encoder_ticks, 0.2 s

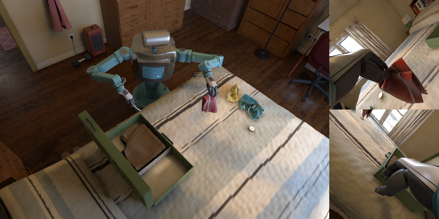R joints 77 59 -44 122 74 -66 10, 571 -186 127, 10 11 -99, 70 70 15, 33, tips 15 22 125, 21 71 126, 4 71 126. L joints 122 79 -73 121 47 -81 62, 620 419 296, 42 17 -89, -82 -34 -46, 4, tips 16 -39 124, 21 -58 126, 5 -59 125. Torso joints 60. Base. Camera 1613 -55 1409, -61 9 -79, 4 100 7
2922,2714,1549,3438,2893,1297,2156,33,15,22,125,21,71,126,4,71,126,3434,2943,1218,3430,2588,1131,2753,4,16,-39,124,21,-58,126,5,-59,125,60,0,0,2048

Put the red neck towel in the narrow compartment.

2927,2710,1547,3439,2889,1290,2159,34,15,23,124,21,71,126,4,71,125,3433,2947,1219,3432,2588,1135,2752,0,17,-53,118,20,-44,121,5,-55,124,60,3,-7,2015
